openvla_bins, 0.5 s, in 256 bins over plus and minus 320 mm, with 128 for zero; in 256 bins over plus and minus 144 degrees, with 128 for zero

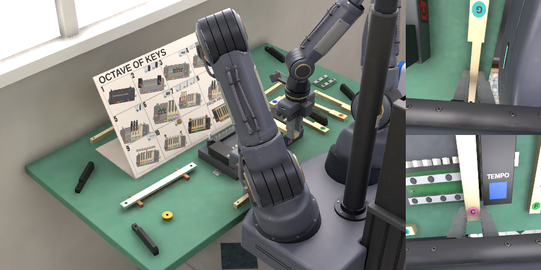R 261 -9 1830, 1 80 59, 72 -42 56, 21. L 124 152 1681, 1 81 59, 72 40 -57, 12. Base. Camera 1132, -2 -81 -59

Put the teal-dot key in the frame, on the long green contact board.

128 127 127 128 128 128 84 128 128 128 128 128 128 0 128 128 128
